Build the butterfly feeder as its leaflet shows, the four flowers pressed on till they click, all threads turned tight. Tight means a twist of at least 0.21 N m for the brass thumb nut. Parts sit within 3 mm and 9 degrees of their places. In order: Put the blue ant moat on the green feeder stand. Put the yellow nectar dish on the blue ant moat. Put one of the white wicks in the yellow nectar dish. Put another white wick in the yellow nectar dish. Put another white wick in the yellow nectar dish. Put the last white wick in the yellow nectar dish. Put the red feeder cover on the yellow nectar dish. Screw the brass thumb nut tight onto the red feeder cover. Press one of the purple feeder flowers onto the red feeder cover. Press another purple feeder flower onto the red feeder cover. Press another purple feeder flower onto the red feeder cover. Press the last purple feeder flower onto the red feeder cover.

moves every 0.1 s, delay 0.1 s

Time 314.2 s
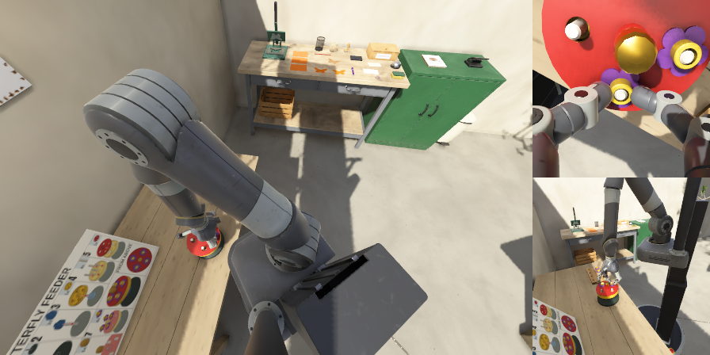C557 R439704304499600502461498592016t500480675i530594676m500519676r470594677e461539298

R500504500
R500499500
R500498500
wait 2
Rt500510496m500485494
Rt500501500m500499500
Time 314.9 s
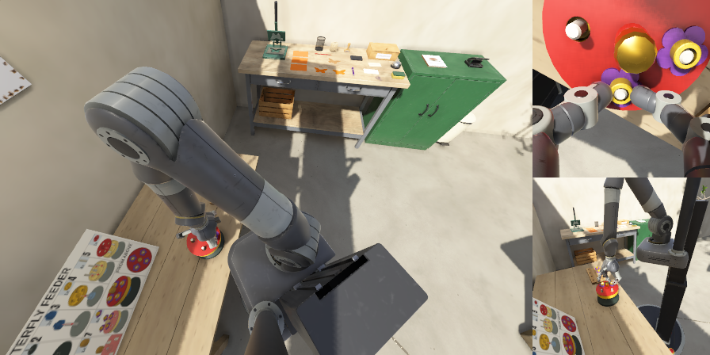C557 R439704304500600502461498592017t500479675i530594676m500519677r470594677e462539298

Rt500499500m500501500
Rt500497500m500502500
Rt500497500m500503500
Rt500497500
Rt500497500i500502499r500502499
Rt500497500i500515492m500503500r500516491
Rt500497500i500517491m500503501r500522487
Ri500516490m500503501r500522486
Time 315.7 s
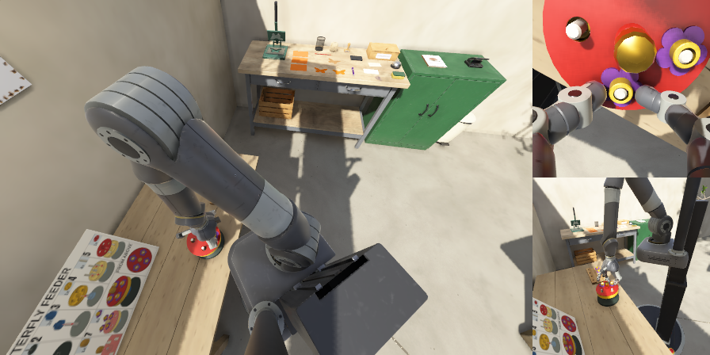C557 R439704304500600502461498592028t500473675i530602673m500524677r470603672e462538298

R501494500t500498500i500516489r500514490
R500484500i500513490r500509493
R501481504500503500500i500510492m500501500r500506495
R502485511500509500500
R503493523500513500500t500499500i500505496m500501500
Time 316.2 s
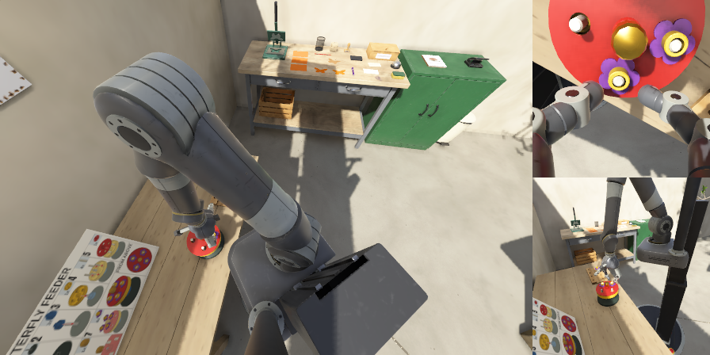C557 R439697305500600502465498594032t500471676i530621660m500526678r470623658e468534298

R505501536500516500500m500501500r500501499
R508507545500517500500i500503497
R509510549500517500500
R508512549500517500500e502512534
R508512548500517500500
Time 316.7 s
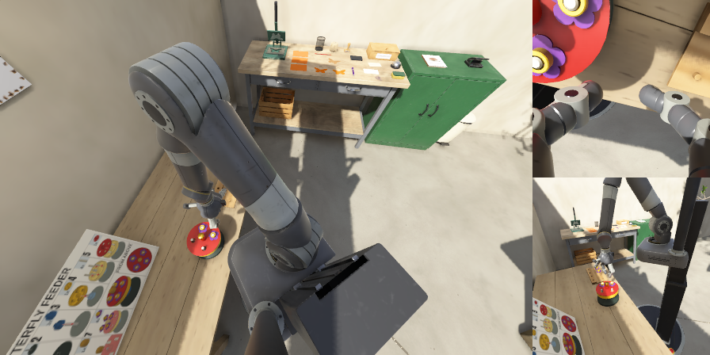C557 R443700327500600502496498600034t500470676i530625657m500527678r470624657e471536309

R508512549501517500500
R508512548501517500500
R508512548501517500500
R508512549501516500500
R509512549501516501500
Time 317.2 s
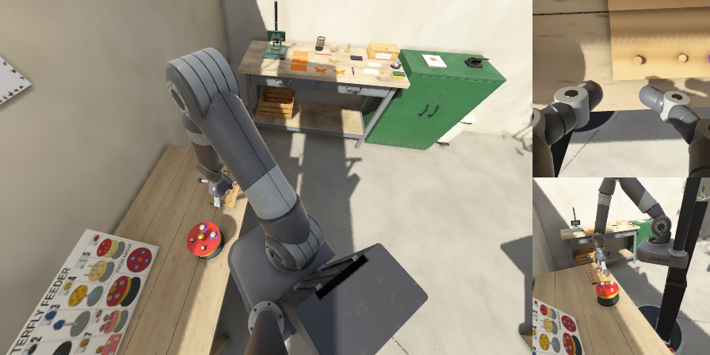C557 R447706355501600502528498596034t500470676i530625657m500527678r470624657e472544327

R508512549501517501500
R508511548500517500500
R508510546500517500500
R507509541501517500500
R505507531501516500500
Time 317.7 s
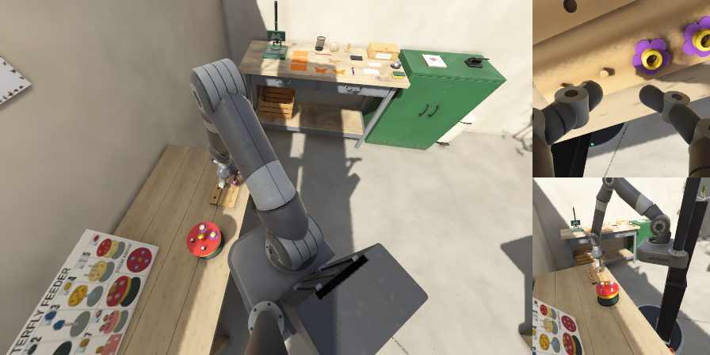C557 R452713381502600501558499581034t500470676i530625657m500527678r470624657e475555341

R503504518501512500500
R502501507501506500500
R500500501
hold
hold
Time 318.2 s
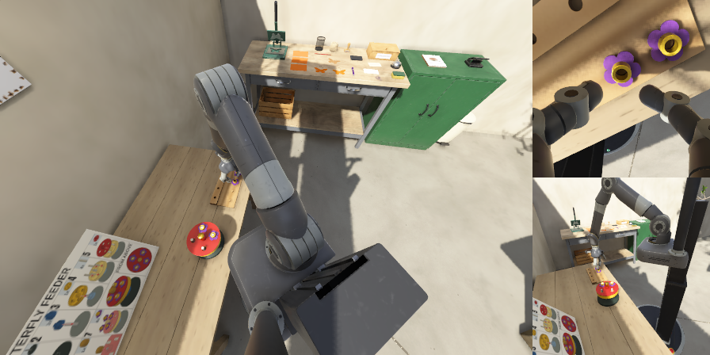C557 R453714388502600501570498572034t500470676i530625657m500527678r470624657e474559345

R500511502
R500523503t500504500m500496500
R499526502t500511500m500488500
R499521501t500511500
R500512499501500501500t500502500m500497499
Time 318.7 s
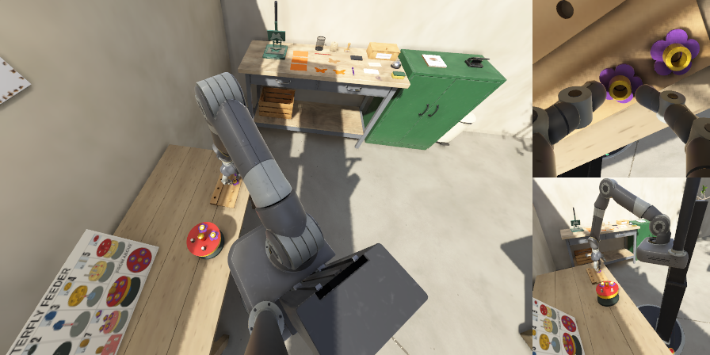C557 R453724389502600501569498572022t500476676i530625657m500521678r470624657e472565348

Rt500508497i500496504m500488495r500496503
Rt500516493i500493506m500476489r500493506
Rt500521491i500493506m500469486r500492506
R501501500i500492506r500492506
R501492500i500492506r500492506
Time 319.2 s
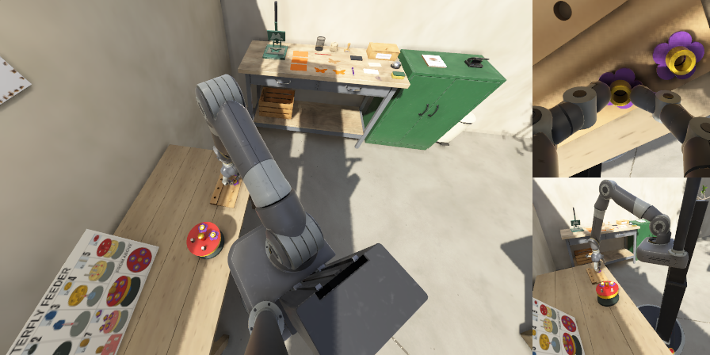C557 R452725389501600502569498572017t500478675i530618662m500518676r470617663e472567350

R499481498500499500500i500492506r500492505e507485494
R495475489500494500500t500515494i500492505m500478491r500492505
R492475478500490500500t500510497i500492505m500485495r500492505
R487476467500488499500t500511496i500492505m500483494r500492505
R484476460500488499500t500512496i500492505m500481493r500492505
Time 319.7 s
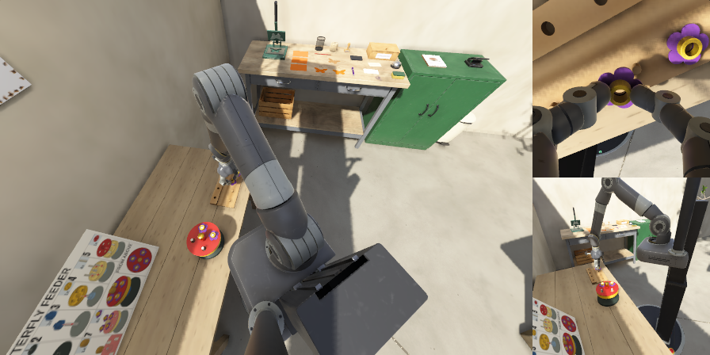C557 R450714382501600502562498579017t500478675i530606671m500518677r470605671e474558344

R482477457499488500500t500515494m500478490r500491504
R482478457499488500500t500517493i500497501m500475488
R483480458499488499500t500519492i500499500m500472486r500495502
R483481457499488499500t500520492i500499500m500471486
R482481456500488500500i500497501
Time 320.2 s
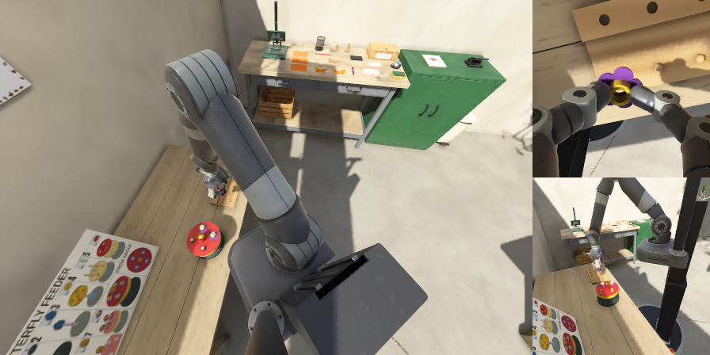C557 R440702358501600502541497591016t500478675i530599674m500518677r470595676e471545327

R482482455500488500500i500496501
R482483455499488500500
R482484455499488500500
R481486455499487500500
R482488454499488499500
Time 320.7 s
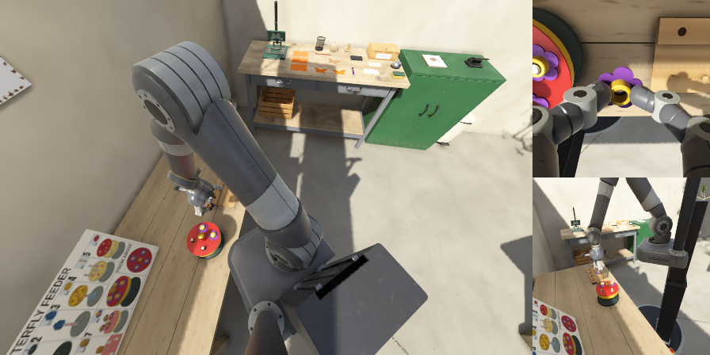C557 R430692333500600503518497598016t500479675i530595676m500518677r470594676e471536310

R481490454500488500500
R481493453500488500500
R481498454499488500500e494500485
R482502456499488500500e491503488
R486504466499488500500
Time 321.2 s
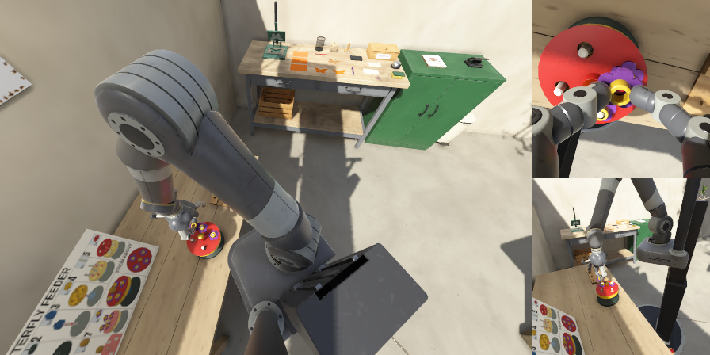C557 R420688307500600503495497600016t500479675i530595676m500518677r470594676e469534297

R490504476499488500500
R495503488500493500500
hold
hold
hold
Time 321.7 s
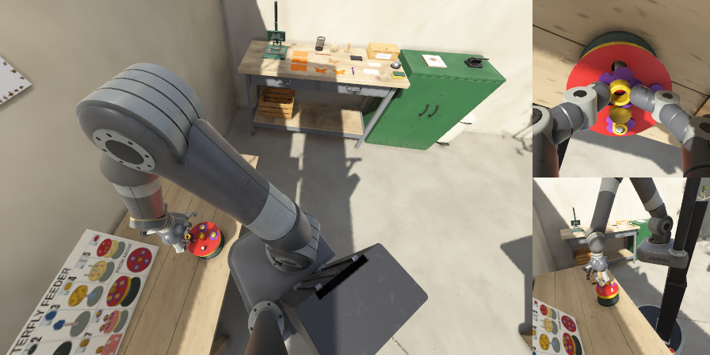C557 R416690298500600503481497598016t500479675i530595676m500518677r470594676e466535293

hold
R500511500500504500500
R500521500501507500500
R499523500501506500500
R499520500501503500500
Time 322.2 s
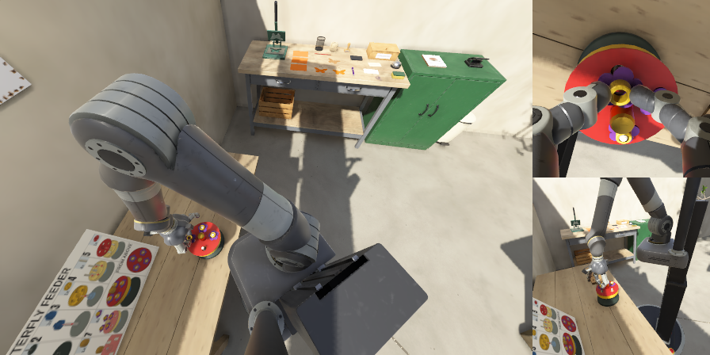C557 R416696298500600503488497599016t500479675i530595676m500518677r470594676e462538293

R501517500
R501514500
R500511500
R500509500
R500508500
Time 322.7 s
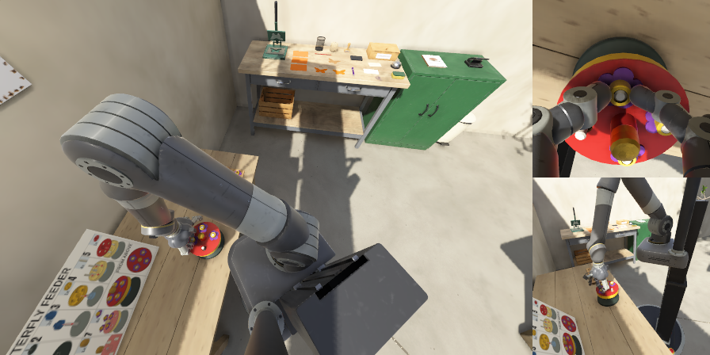C557 R416704298500600504489496599016t500479675i530595676m500518677r470594676e454544292

R500509500
R500510500
R500509500
R500504500
R500499500
R500498500
hold
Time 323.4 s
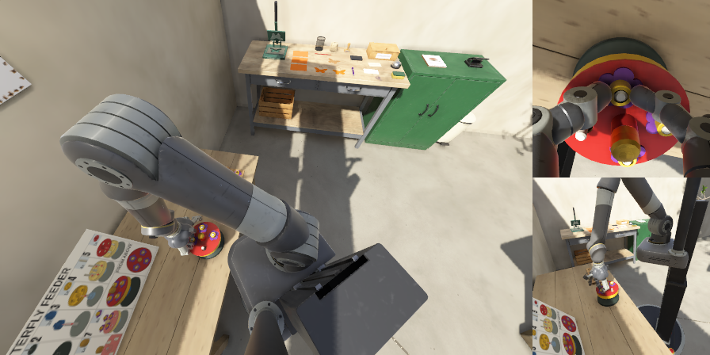C557 R416704298500600504489496599016t500479675i530595676m500518676r470594676e454544292

hold
Rt500510496m500484494
Rt500500499m500499500
Rt500498500m500501500
Rt500497500m500502500
Rt500497500m500503499
Rt500497500i500502499m500504500r500502499
Rm500503500
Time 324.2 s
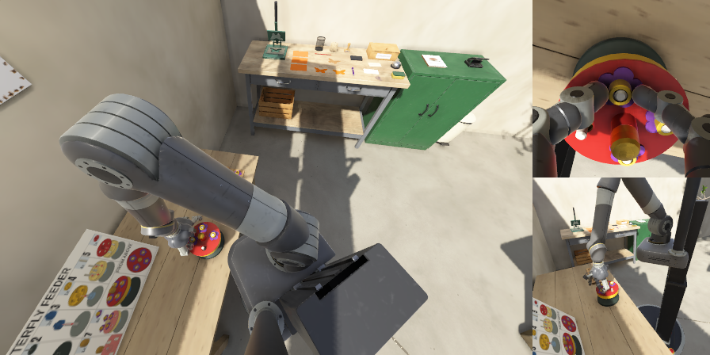C557 R416703298500600504489496599022t500475675i530595676m500521677r470594676e454543292

Rt500498501i500514493m500503501r500515492
R501494500t500498501i500516491m500503501r500520489
R501483500t500498501i500520488r500520488
R501478506t500498500i500516488m500503500r500516489
R501481516500501500500t500498500i500511492m500502500r500510492
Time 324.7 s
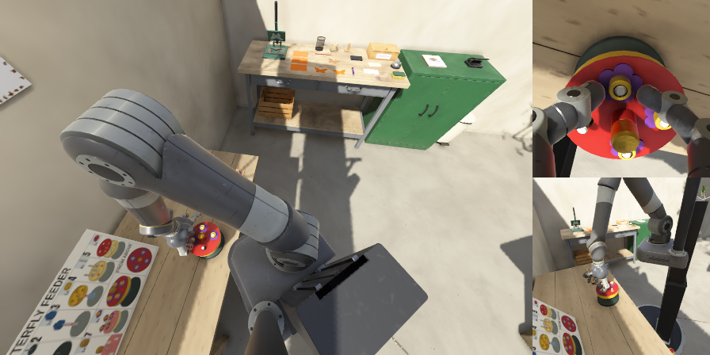C557 R416700298500600504489496599030t500472676i530612667m500525678r470613666e457541292

R503487529i500507494r500507494
R505492542
R508495550499501499500i500502498r500505496
R510498552
R512501551r500502498
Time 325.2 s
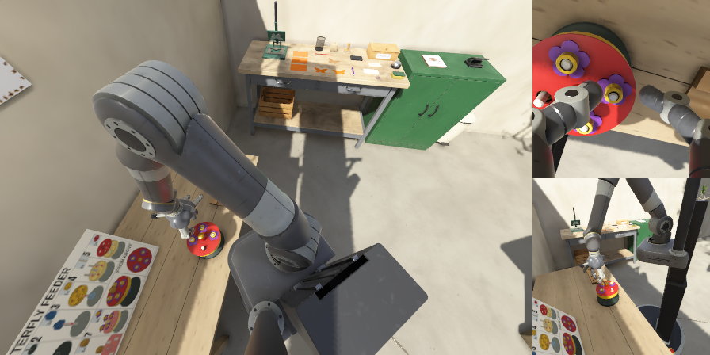C557 R418693316500600503491497600033t500470676i530624657m500527678r470622659e465538302

R512503551
R514506551500501501500
R516507550
R517508549500501500500e511510531
R517509548e511511531
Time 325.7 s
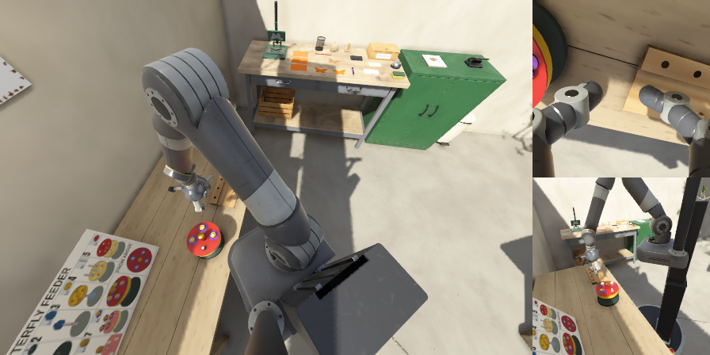C557 R426695345500600502492498600033t500470676i530624657m500527678r470625657e470541318

R519510548
R520511548501501500500
R522513547
R522514546500501501500
R523515545
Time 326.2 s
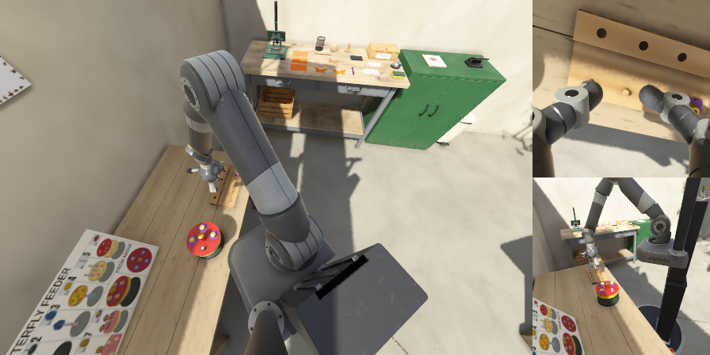C557 R436701372501600503493498600034t500470676i530624657m500527678r470625657e476549335

R525516544
R525517542501501500500
R525517540
R523516534
R519513526500501500500
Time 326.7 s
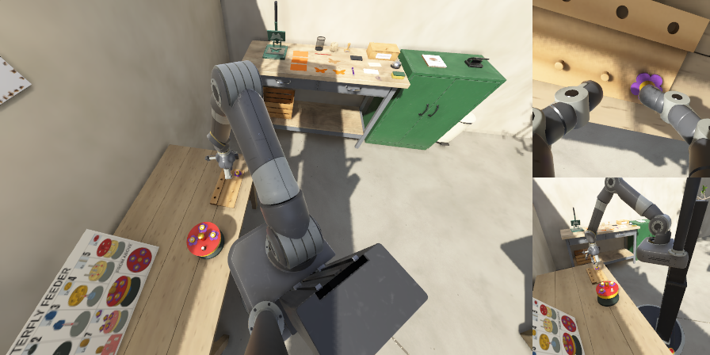C557 R450711396500600502494498600034t500470676i530624657m500527678r470625657e484560351

R512508515
R504503506
hold
hold
hold
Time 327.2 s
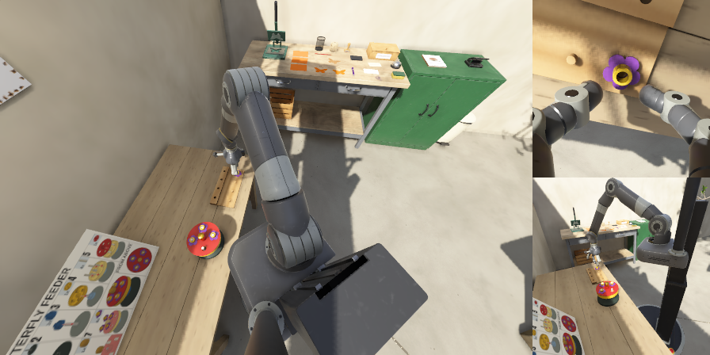C557 R455715404500600502495498600034t500470676i530624657m500527678r470625657e487564356

R500511501
R500523503t500504500m500497500
R501526502t500512500m500489500
R501521501t500512500
R500512499t500502499m500498499
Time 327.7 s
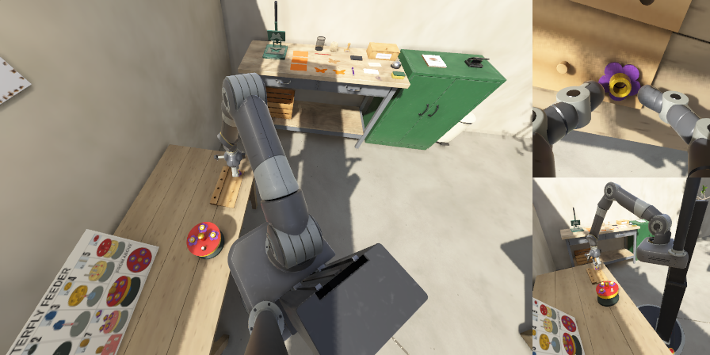C557 R455722404500600502495498600027t500474676i530624657m500524678r470625657e485570358

Rt500508497i500496503m500488496r500496503
R500504500t500516493i500494505m500476490r500493506
Rt500521491i500492506m500469486r500493506
R500501499i500492506r500492506
R500491499i500492506r500492506
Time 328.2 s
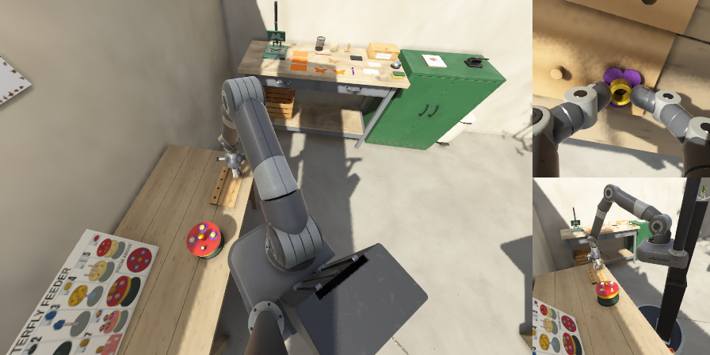C557 R455725405500600502495498600016t500479675i530619661m500518676r470619662e484572360

R499481497500501500500i500492505r500492506
R497477486500504500500i500492505r500492505
R494479472500506500500i500492505r500492505e498475483
R491480461500507500500i500493504r500492505e493473477
R490480454500507500500i500494504r500492504
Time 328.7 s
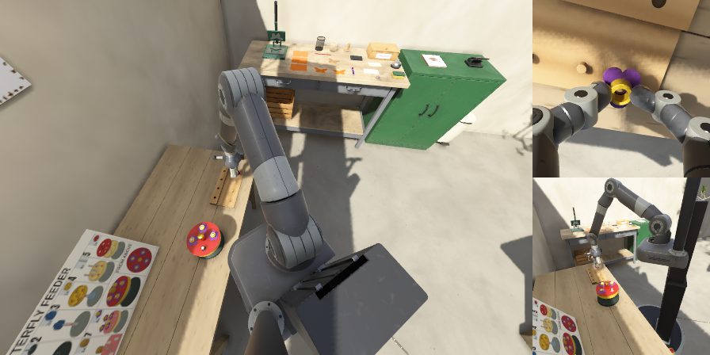C557 R454716398500600502500498600016t500479675i530607669m500518676r470607670e485563354

R489481450500507500500i500494504
R489481449499508500500i500494503r500496502
R489481450499508499500i500493504r500495502
R489481450499507499500
R489481450499507500500
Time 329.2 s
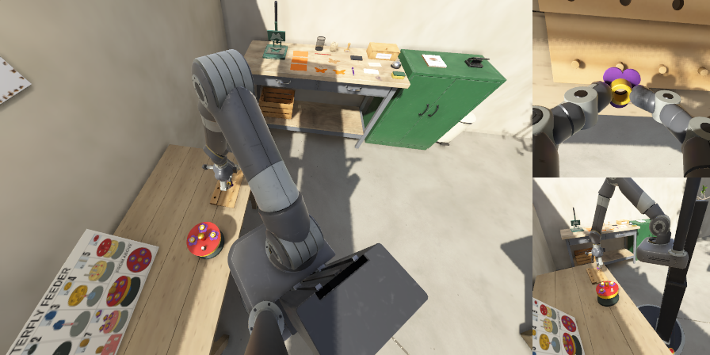C557 R448705371500600503516497599016t500479675i530598675m500518676r470598675e477548335

R489481451499507500500
R489481451499507500500
R489481450499507500500
R489482450500507499500
R489483450500508499500
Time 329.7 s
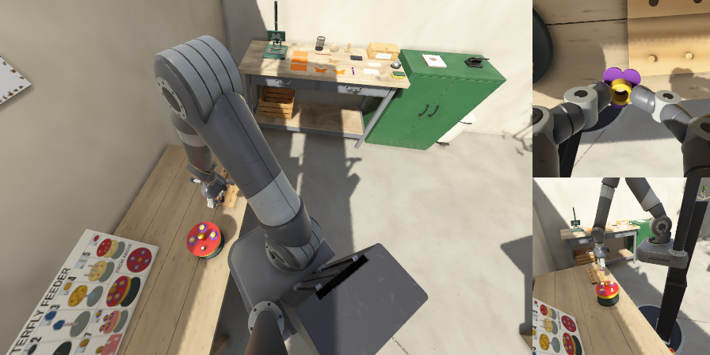C557 R442694343500600503529498596016t500479675i530595676m500518676r470595676e475536314

R489484450499508500500
R489486449499507500500
R489489448499507500500
R488493448499507500500
R488501448499507500500
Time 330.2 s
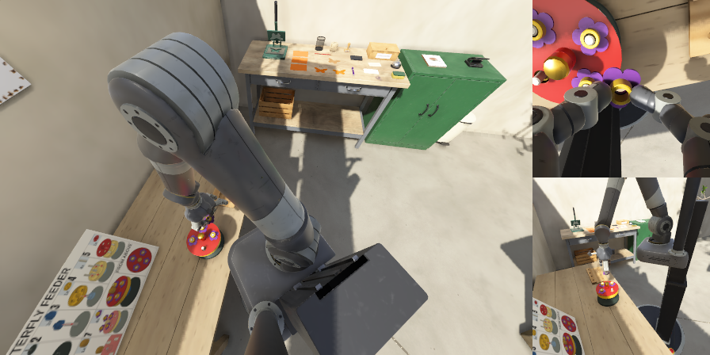C557 R436686314501600503543497590016t500479675i530595677m500518676r470595676e477529294

R489507451499507500500
R492510461499507500500
R494511474500507500500
R497507488
R499502497499501500500
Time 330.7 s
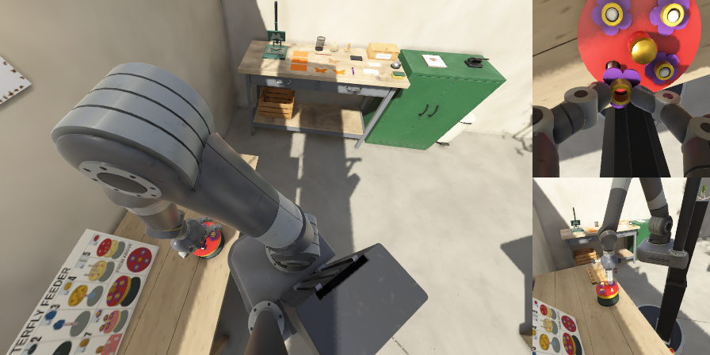C557 R431689291501600503556497583016t500479675i530595677m500518676r470595676e471531281

hold
hold
R500510499500502500500e490505504
R500521499500504500500
R500523500500503501500
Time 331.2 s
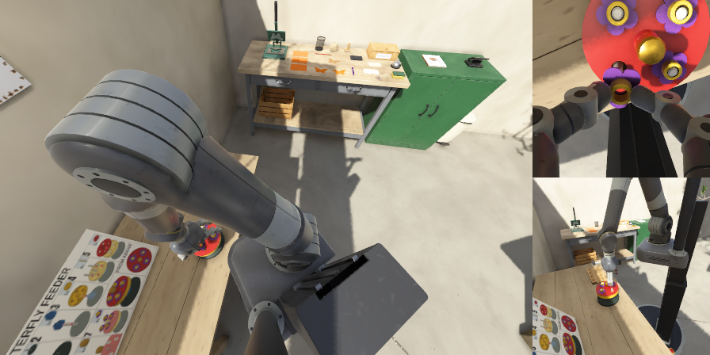C557 R430692290502600502558497582016t500479675i530595677m500518676r470595676e468532282

R500520500500502501500
R501516500
R501514500
R500512500
R500510500
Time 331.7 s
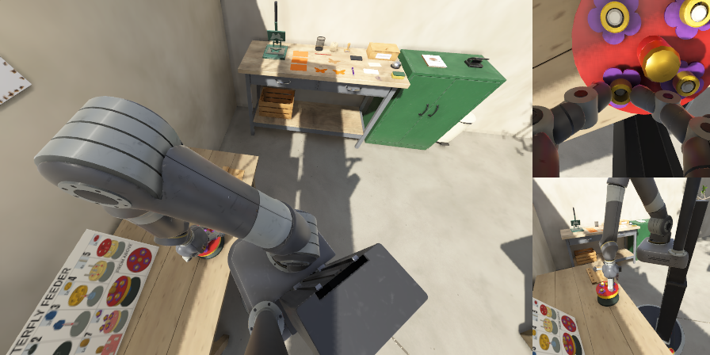C557 R431703290501600502561498580016t500479675i530595677m500518676r470595676e459539283

R500507500
R500509500
hold
R500508500
R501503500
R501499500
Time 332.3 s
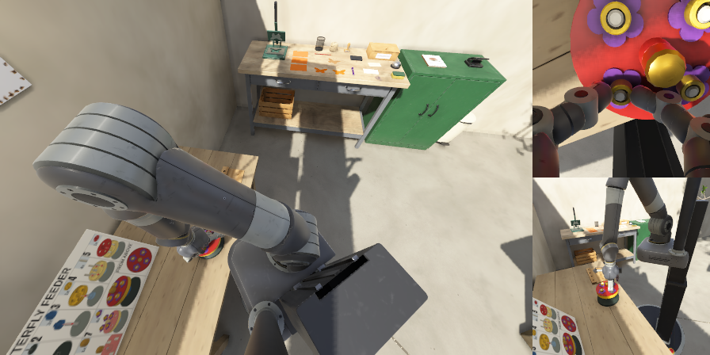C557 R430704290501600502561498580015t500480675i530595677m500518676r470595676e456540283

R501498500
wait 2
Rt500510496m500485494
Rt500501500m500499500
Rt500499500m500501500
Rt500498500m500503500
Rt500497499m500503499
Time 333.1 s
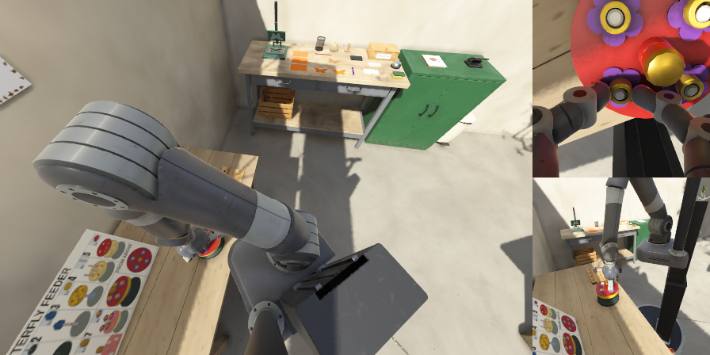C557 R431704290501600502561498580020t500477675i530595677m500520677r470595676e458540283

Rm500503500
Rt500497499m500502500
Rt500497500i500508496m500502500r500509496
R500494500t500497501i500517491m500503501r500517491
R500485500t500497501i500517490m500503501r500517490
R499474500t500490501i500516490m500511501r500516489
R499464501t500487501i500512491m500513501r500514489
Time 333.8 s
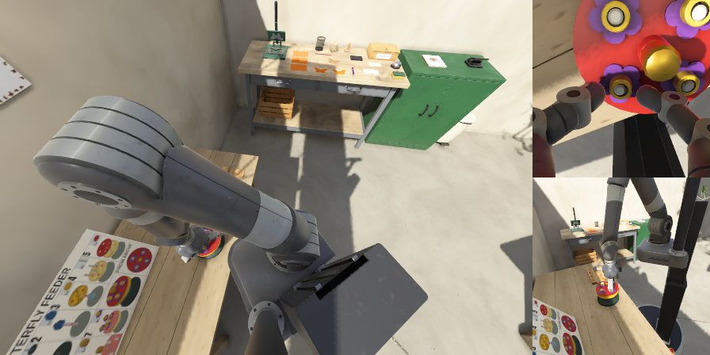C557 R431700289501600502561498580029t500473675i530609669m500525677r470609669e461537282

R498458501499500500500i500511491r500511492
R496457501i500508493r500507494
R496463501499500500500
R496472500499500500500
R498483500499500500500r500505496
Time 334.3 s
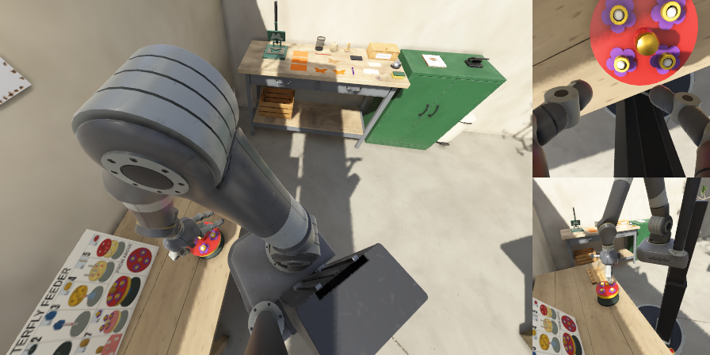C557 R429679290500600501560499580054t500460676i530624658m500537678r470622660e481526281

Rr500505496
hold
hold
Rr500501499
hold
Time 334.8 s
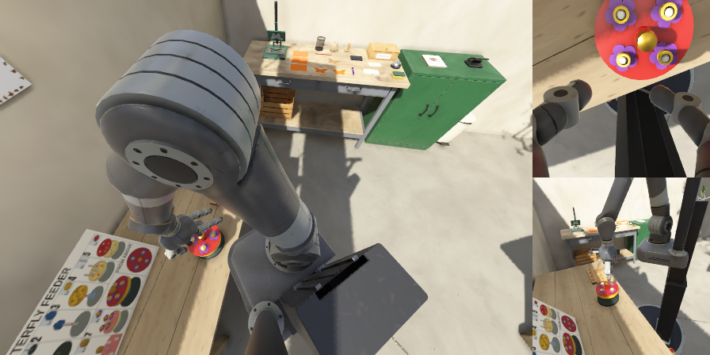C557 R429675290500600500560500580054t500460676i530624657m500538678r470624658e485524281

hold
hold
hold
hold
hold
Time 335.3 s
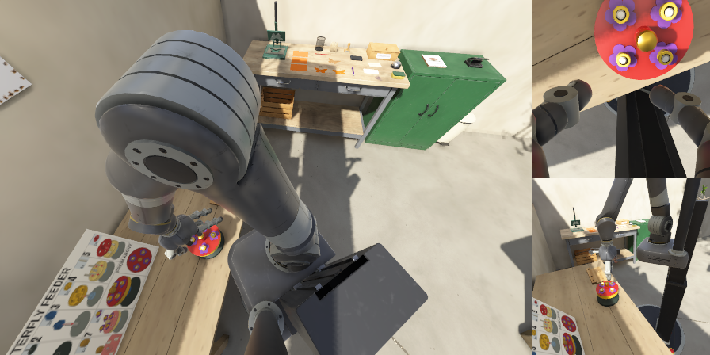C557 R429675290500600500560500580054t500460676i530624657m500538678r470625657e485524281

hold
hold
hold
hold
hold
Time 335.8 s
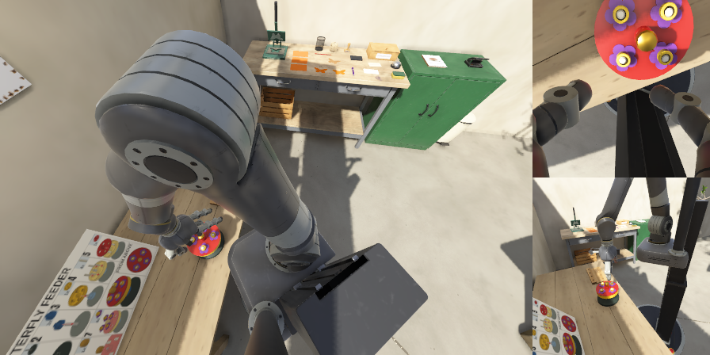C557 R429675290500600500560500580054t500460676i530624657m500538678r470625657e485524281

done
